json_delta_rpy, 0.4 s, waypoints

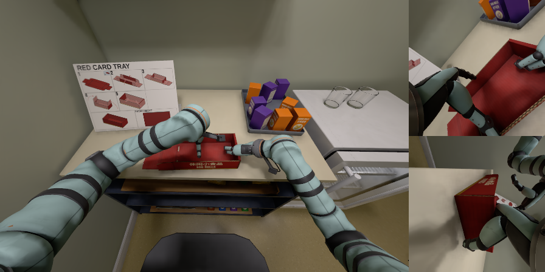R 481 -121 25, 63 10 -77, -7 100 6, 44, tips 12 11 105, 17 67 105, 3 67 105. L 463 24 90, -9 0 -100, -100 -1 9, 81, tips 13 31 88, 18 -91 103, 4 -129 86. Base. Head 1 42. Camera 147 0 504, 65 1 -76, 2 -100 0

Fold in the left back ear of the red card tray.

{"right": {"position": {"x": -0.9, "y": -0.2, "z": 1.0}, "rotation": {"roll": 0.0, "pitch": -0.4, "yaw": 0.0}, "grip": 0.55, "thumb": {"thumb_x": 0.5, "thumb_y": 0.4, "thumb_z": -0.1}, "index": {"index_x": 0.0, "index_y": 0.2, "index_z": 0.0}, "middle": {"middle_x": 0.1, "middle_y": -0.7, "middle_z": 0.0}}, "left": {"position": {"x": 0.2, "y": 1.4, "z": -1.7}, "thumb": {"thumb_x": -0.2, "thumb_y": -0.1, "thumb_z": 0.1}, "index": {"index_x": 0.0, "index_y": -0.9, "index_z": -0.1}, "middle": {"middle_x": 0.0, "middle_y": 0.1, "middle_z": 0.1}}, "base": {"forward": 0.2, "left": -0.1, "turn_left": 0.0}}
